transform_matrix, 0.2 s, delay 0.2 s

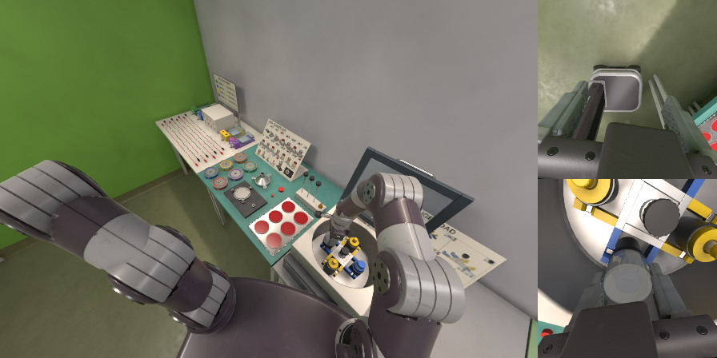R 438 -155 965, 0 0 -100, -100 -1 0, 54. L 102 485 1067, 0 1 -100, 98 -18 0, 94. Base. Camera 19 23 1732, 66 18 -73, 26 -97 0
right matrix: 0.010 -1.000 0.001 0.438 -1.000 -0.010 -0.002 -0.155 0.002 -0.001 -1.000 0.965; gripper: 0.054
left matrix: 0.177 0.984 0.000 0.102 0.984 -0.177 0.009 0.485 0.009 -0.002 -1.000 1.067; gripper: 0.094
base: 0.000 0.000 0.000

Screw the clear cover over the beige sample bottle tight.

right matrix: -0.040 -0.999 -0.002 0.438 -0.999 0.040 -0.002 -0.156 0.002 0.001 -1.000 0.965; gripper: 0.049
left matrix: 0.177 0.984 0.001 0.102 0.984 -0.177 0.010 0.485 0.010 -0.001 -1.000 1.067
